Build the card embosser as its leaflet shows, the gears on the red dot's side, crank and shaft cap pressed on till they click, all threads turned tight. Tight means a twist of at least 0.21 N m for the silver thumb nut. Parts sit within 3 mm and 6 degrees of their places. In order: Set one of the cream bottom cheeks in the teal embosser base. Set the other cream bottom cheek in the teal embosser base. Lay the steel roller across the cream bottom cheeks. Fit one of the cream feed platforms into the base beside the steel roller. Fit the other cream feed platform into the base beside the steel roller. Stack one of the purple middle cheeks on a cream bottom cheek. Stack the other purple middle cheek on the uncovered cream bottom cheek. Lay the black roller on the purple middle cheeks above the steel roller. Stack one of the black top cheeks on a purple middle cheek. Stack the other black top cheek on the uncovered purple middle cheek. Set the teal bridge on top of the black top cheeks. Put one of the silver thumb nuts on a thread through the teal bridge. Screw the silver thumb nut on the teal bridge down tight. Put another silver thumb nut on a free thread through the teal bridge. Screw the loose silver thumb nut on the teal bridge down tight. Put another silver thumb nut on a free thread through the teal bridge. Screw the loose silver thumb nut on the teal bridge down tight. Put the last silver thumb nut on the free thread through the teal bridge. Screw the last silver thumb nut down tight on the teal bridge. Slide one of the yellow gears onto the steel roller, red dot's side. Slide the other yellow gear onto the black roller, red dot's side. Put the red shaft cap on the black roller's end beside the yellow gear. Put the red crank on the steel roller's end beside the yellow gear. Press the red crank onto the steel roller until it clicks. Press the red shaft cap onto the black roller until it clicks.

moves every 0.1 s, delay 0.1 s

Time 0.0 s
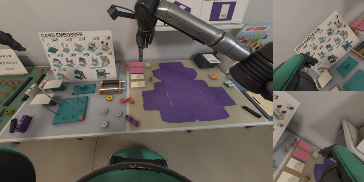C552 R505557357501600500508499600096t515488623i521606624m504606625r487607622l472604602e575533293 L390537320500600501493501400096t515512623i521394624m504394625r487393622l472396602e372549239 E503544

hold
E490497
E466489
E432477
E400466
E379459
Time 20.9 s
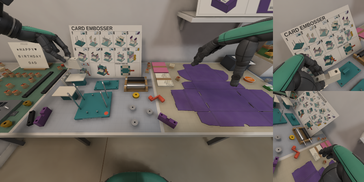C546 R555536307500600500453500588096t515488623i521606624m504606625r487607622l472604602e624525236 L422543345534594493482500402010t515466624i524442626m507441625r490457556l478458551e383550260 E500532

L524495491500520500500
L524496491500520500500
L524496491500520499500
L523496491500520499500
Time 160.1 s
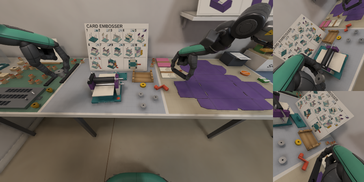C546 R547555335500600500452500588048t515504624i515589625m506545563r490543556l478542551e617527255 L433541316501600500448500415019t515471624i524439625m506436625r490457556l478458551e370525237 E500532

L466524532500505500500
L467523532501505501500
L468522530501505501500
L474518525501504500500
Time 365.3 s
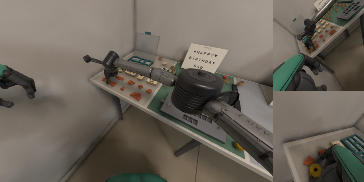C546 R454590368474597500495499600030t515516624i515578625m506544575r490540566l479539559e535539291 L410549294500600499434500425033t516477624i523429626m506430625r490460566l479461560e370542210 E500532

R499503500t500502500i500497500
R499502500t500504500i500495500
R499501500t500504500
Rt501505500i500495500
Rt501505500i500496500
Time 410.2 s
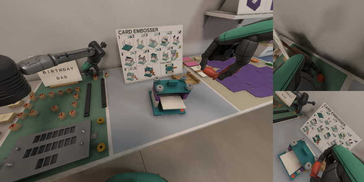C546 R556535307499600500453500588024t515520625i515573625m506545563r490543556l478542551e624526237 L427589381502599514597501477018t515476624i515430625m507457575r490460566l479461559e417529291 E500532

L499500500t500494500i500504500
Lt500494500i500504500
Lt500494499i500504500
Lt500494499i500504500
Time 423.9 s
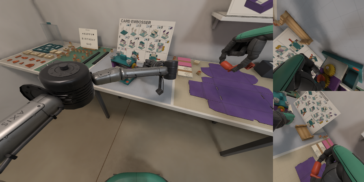C546 R584540324500600500481500598024t515521624i515574625m506545563r490543556l478542551e625527232 L501568367413511548453451427005t516467624i516440625m507455563r490457556l478458551e457535293 E500532

hold
Lt501492498i501508498
Lt501500500i500501500
Lt500501500i500499500
Lt500502500i500499500
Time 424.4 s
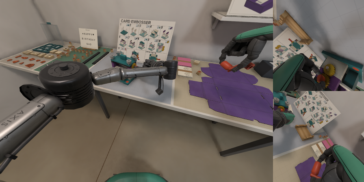C546 R584540324500600500481500598024t515521624i515574625m506545563r490543556l478542551e625527232 L501568367413511548453451427007t516469624i516438626m507455563r490457556l478458551e457535293 E500532

Lt500502500i500498500
Lt500502500i500497500
Lt500504500i500495500m500501504r500500503l500502503
Lm500501506r500501504
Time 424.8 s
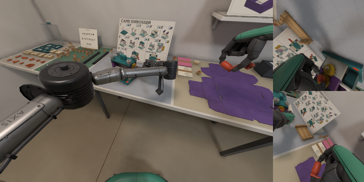C546 R584540324500600500481500598024t515521624i515574625m506545563r490543556l478542551e625527232 L501568367413511548453451427011t516471624i516436626m507455563r490457556l478458551e457535293 E500532

Lm499500506r500502507l501502506
Li499499500m499500506l500500504
L506498496m500500505r500500504l500500502e503504499
L518497490m500501504r500500502l500500502e513509496
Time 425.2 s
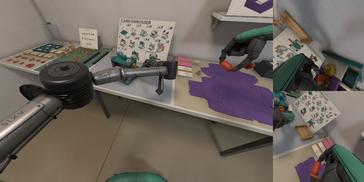C546 R584540324500600500481500598024t515521624i515574625m506545563r490543556l478542551e625527232 L501568367413511548453451427015t516474624i515432626m506456571r490459563l478460556e457535293 E500532

L523494480499501497500m500500502r500500502
L517489470498501492500m500500502
L501486466497501487500r500500502l500500501e475492506
L484485467496501483500t499501500
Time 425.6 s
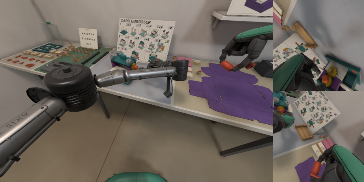C546 R583540324500600500481500598024t515521624i515574625m506545563r490543556l478542551e624527232 L508565357415519549448453429015t516474624i515432626m506457574r490459565l478460558e459537292 E500532

L472485471495501482500l501500501
L465486473495500481500
L462487475495500482500l501501501
L459488477495500482500
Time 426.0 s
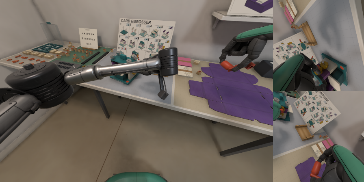C546 R584540324500600500481500598024t515521624i515574625m506545563r490543556l478542551e625527232 L498560345424543549436463433016t515475624i515432626m507457574r490459566l479460559e439536294 E500532

L457489479494500482500
L455489480494500481500e440507479
L453490480495501481500
L452490480495501481500
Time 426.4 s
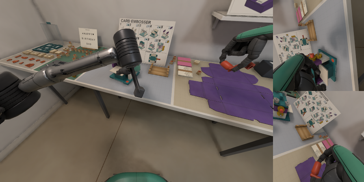C546 R584540324500600500481500598024t515521624i515574625m506545563r490543556l478542551e625527232 L481557337440565546426477436016t515475624i515432626m507457574r490459566l479461560e415540289 E500532

L451491480495500482500
L451492480494500482500
L451493480494501481500
L451493479495501481500e447486429
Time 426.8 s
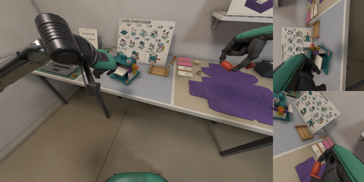C546 R584540324500600500481500598024t515521624i515574625m506545563r490543556l478542551e625527232 L462554329460582541421492439016t515475624i515432626m507457574r490459566l479461560e391543272 E500532

L451493477495500481500
L452493475495500481500
L454495473496501481500
L455495473496501481500e494442404
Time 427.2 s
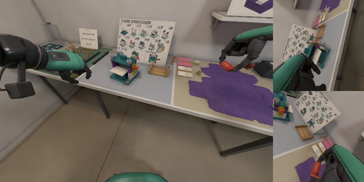C546 R584540324500600500481500598024t515521624i515574625m506545563r490543556l478542551e625527232 L443552319483592536420509440016t515475624i515432626m507457574r490459566l479461560e371534240 E500532

L456495472497500481500e509452414
L455495471497499481500e515474425
L454496468498498480500e518495436
L455498465498499480500
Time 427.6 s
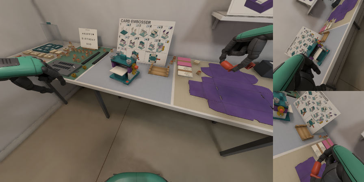C546 R584540324500600500481500598024t515521624i515574625m506545563r490543556l478542551e625527232 L426551307508595531425526440016t515475624i515432626m507457574r490459566l479461560e372515204 E500532

L460500466499499482500
L468501472499500485500
L479501480499500490500e509515481
L490500490499500495500
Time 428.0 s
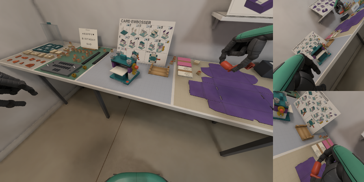C546 R584540324500600500481500598024t515521624i515574625m506545563r490543556l478542551e625527233 L412551295529591531433542439016t515475624i515432626m507457574r490459566l479461560e379520185 E500532

hold
L499500500
hold
B501500501
B505500503
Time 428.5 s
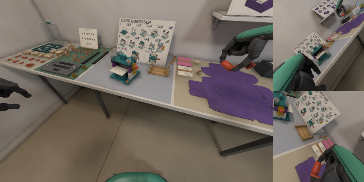C546 R584540324500600500481500598024t515521624i515574625m506545563r490543556l478542551e625527232 L410551293532590530435544438016t515475624i515432626m507457574r490459566l479461560e380522183 E500532

B511499507
B518498512
B524498516
B530498520
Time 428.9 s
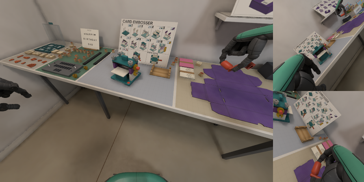C546 R584539324500600501481500598024t515521624i515574625m506545563r490543556l478542551e625527235 L410551293532590530435544438016t515475624i515432626m507457574r490459566l479461560e380522184 E500532

B535497523
B538497525
B541497527
B543497529
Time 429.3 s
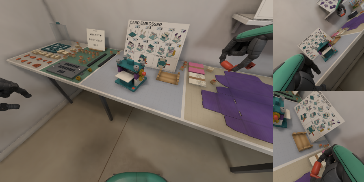C546 R584540324500600500481500598024t515521624i515574625m506545563r490543556l478542551e625527233 L410551293532590530435543438016t515475624i515432626m507457574r490459566l479461560e380522183 E500532

B545496530
B545496530
B544497529
B542497528
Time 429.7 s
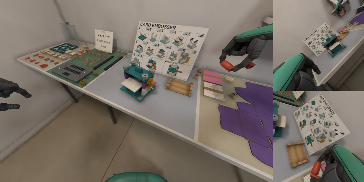C546 R584540324500600500481500598024t515521624i515574625m506545563r490543556l478542551e625527236 L410551293532590530435543438016t515475624i515432626m507457574r490459566l479461560e380522184 E500532

B540497526
B536497524
B531497521
B526498518
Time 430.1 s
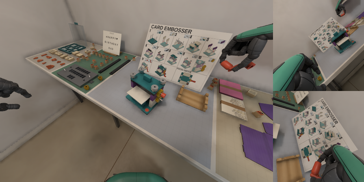C546 R584540324500600500481500598024t515521624i515574625m506545563r490543556l478542551e625527232 L410551293532590530435543438016t515475624i515432626m507457574r490459566l479461560e380522183 E500532

B521498514
B514499509
B508499505
hold
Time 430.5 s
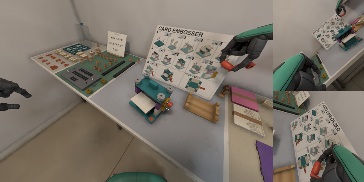C546 R584540324500600500481500598024t515521624i515574625m506545563r490543556l478542551e625527233 L410551293532590530435543438016t515475624i515432626m507457574r490459566l479461560e380522183 E500532

hold
R500499499
L500500500
hold
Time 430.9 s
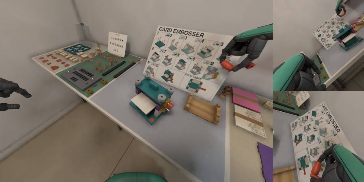C546 R584540324500600500481500598024t515521624i515574625m506545563r490543556l478542551e625527233 L410551293532590530435543438016t515475624i515432626m507457574r490459566l479461560e380522183 E500532

hold
hold
hold
R496504497497507499500
